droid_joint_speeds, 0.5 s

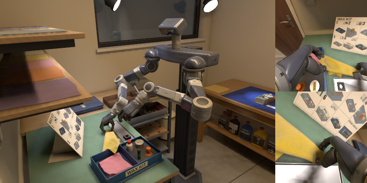R joints 42 59 -107 93 19 -74 91, 509 -165 821, 0 0 -100, 93 -37 0, 35, tips 15 21 124, 23 72 125, 6 72 125, -10 40 66, -22 39 59. L joints 48 77 -90 117 40 -69 102, 500 80 1031, 15 -48 -87, -95 -31 1, 30, tips 15 -24 124, 24 -69 126, 7 -70 125, -10 -40 66, -21 -39 60. Torso joints 617. Base. Camera 955 988 1576, -49 -80 -35, -85 53 -3

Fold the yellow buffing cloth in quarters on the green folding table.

[0.00, -0.01, 0.00, -0.02, -0.01, 0.01, 0.00, 0.63, 0.000, 0.000, 0.000, 0.000, 0.000, 0.000, 0.000, 0.000, 0.000, 0.000, 0.000, 0.000, 0.000, 0.000, 0.000, 0.00, 0.00, 0.00, 0.00, 0.00, 0.00, 0.00, 0.69, 0.000, 0.000, 0.000, 0.000, 0.000, 0.000, 0.000, 0.000, 0.000, 0.000, 0.000, 0.000, 0.000, 0.000, 0.000, 0.000, 0.000, 0.000, 0.000]
